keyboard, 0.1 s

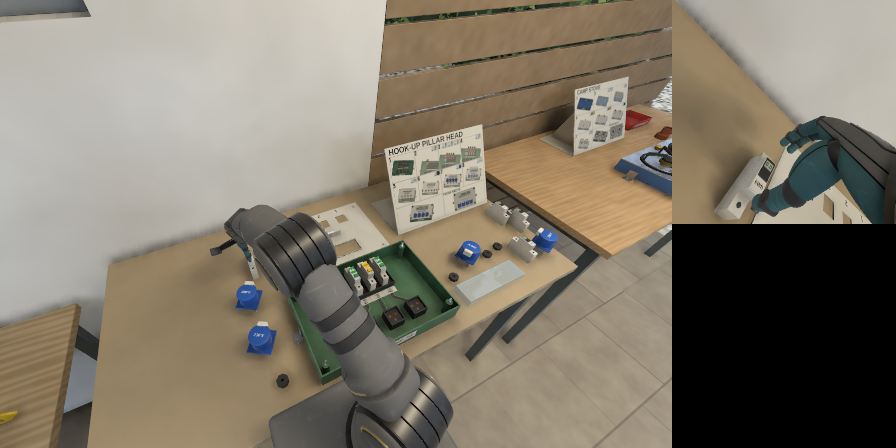R -264 636 542, 0 100 0, -40 0 92, 64, tips 12 1 105, 18 78 106, 4 78 105. Base. Camera 731, 0 70 71, 100 0 0

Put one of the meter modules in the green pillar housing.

> d1 f11 s1 x5 thumb 0 3 0 index 0 -3 0 middle 0 -2 0
